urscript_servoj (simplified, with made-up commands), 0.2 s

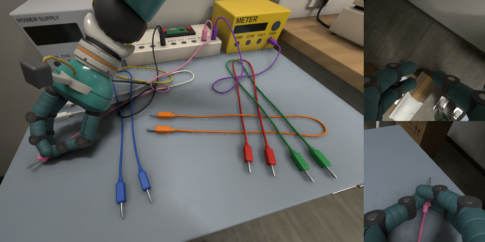R joints 97 13 -123 69 12 44 123, 340 157 22, -47 66 -59, 60 73 34, 0, tips 0 -6 143, 12 -2 142, -12 13 147. L joints 111 88 -104 108 -92 83 -18, 449 424 239, 13 31 -94, 53 -82 -20, 18, tips 0 18 146, 12 -18 147, -12 -17 147. Torso joints 486. Base. Head -15 52. Camera 181 -19 235, 59 -15 -79, -25 -97 0
right: servoj([1.6927, 0.2247, -2.1414, 1.2080, 0.2144, 0.7688, 2.1506])
right: rq_move(255)
right: set_thumb([0.000, -0.006, 0.143])
right: set_index([0.012, -0.002, 0.142])
right: set_middle([-0.012, 0.013, 0.147])
left: servoj([1.9382, 1.5335, -1.8165, 1.8814, -1.5974, 1.4444, -0.3222])
left: rq_move(218)
left: set_thumb([0.000, 0.018, 0.146])
left: set_index([0.012, -0.018, 0.147])
left: set_middle([-0.012, -0.017, 0.147])
set_torso([0.486])
set_base([0.000, 0.000, 0.0000])
set_head([-0.2542, 0.9131])

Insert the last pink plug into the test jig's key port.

right: servoj([1.7206, 0.2422, -2.1356, 1.2412, 0.2190, 0.7641, 2.1622])
right: set_thumb([0.000, 0.012, 0.133])
right: set_index([0.012, -0.010, 0.138])
right: set_middle([-0.012, -0.012, 0.135])
set_head([-0.2514, 0.9124])
